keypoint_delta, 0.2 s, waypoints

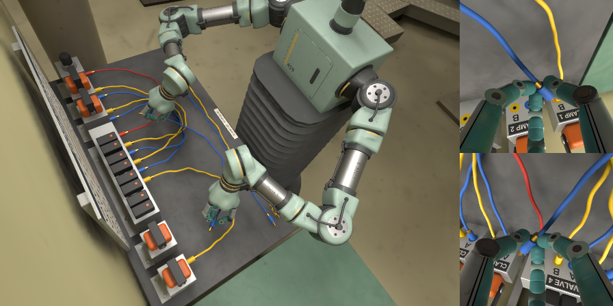R -153 859 594, -43 90 2, 11 8 -99, 8, tips 0 -18 150, 7 5 147, -7 6 147. L 79 859 237, -18 91 -36, 86 -3 -51, 8, tips 0 19 150, 7 -5 147, -7 -5 146. Base. Camera 962, 13 87 47, 99 -15 0

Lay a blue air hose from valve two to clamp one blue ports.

R523506440507504482510503500t500513495i497492497m503492497 L508505462485504514502503510t500491497i497505498m503507497 B500500500
